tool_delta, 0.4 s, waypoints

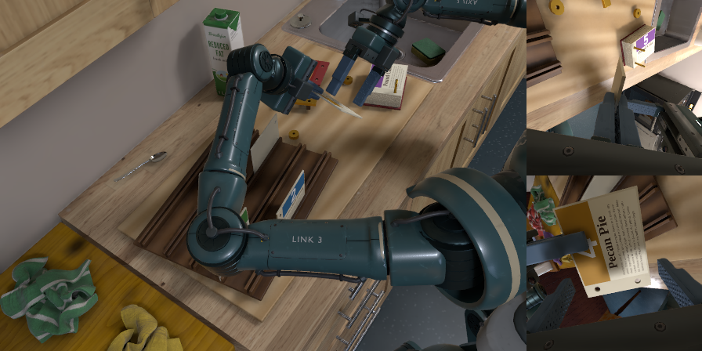R 109 666 765, -53 71 -46, 54 70 46, 101. L 46 662 773, 54 71 46, 55 -71 45, 2. Base. Camera 878, -6 76 65, 100 8 0

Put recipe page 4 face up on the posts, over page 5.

R501498515500501499500 L500500499499500500498 B500500500
